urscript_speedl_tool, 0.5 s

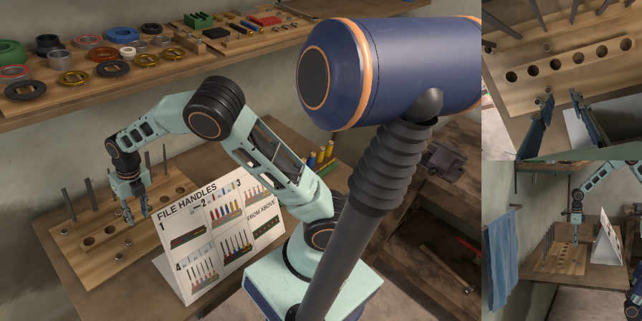R -247 823 660, 1 100 1, 72 -1 69, 38. Base. Camera 942, 6 65 75, 100 -9 0

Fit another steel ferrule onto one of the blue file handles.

speedl(in_tool([0.003, -0.081, 0.092, 0.00, 0.00, 0.00]), a=5)
rq_move(184)
set_base([0.000, 0.000, 0.000])
